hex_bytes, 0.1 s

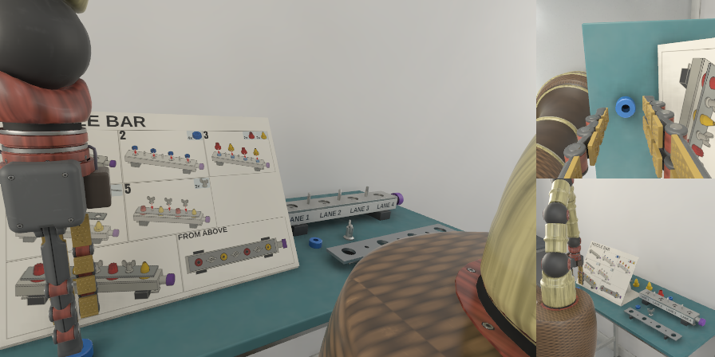R -199 234 259, 0 100 0, -46 0 89, 42. Base. Camera 289, 1 25 97, 100 -6 0

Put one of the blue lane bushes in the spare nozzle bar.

7F07F8860800800800AE7800800800
